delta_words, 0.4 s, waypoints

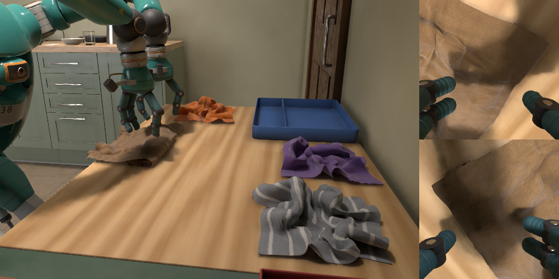R -161 246 815, 6 100 2, -78 3 63, 64, tips 0 -41 146, 12 40 147, -12 40 147. L -138 244 958, 4 100 -3, 94 -3 35, 64, tips 0 41 146, 12 -40 147, -12 -40 147. Base. Camera 318, 0 32 95, 100 1 0

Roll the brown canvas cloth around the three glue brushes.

R right 8 down 5 away 5 tipnear 1 ccw 16 tipleft 1 open 5t500498500i500503500m500502500 L right 6 down 5 near 7 tipaway 1 cw 16 tipleft 1 open 5t500502500i500498500m500498500 B500500500
